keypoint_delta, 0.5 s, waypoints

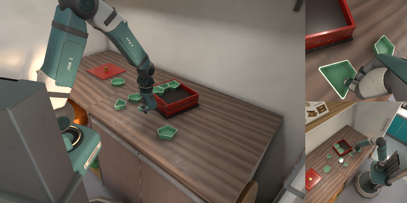R -46 569 773, -52 80 30, 69 60 -40, 0, tips 34 51 119, 21 50 122, 5 40 64. Base. Camera 640, 1 56 83, 100 -1 0

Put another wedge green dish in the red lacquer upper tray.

R562432576479501418484501435t493510496i499494497m500500500 B500500500
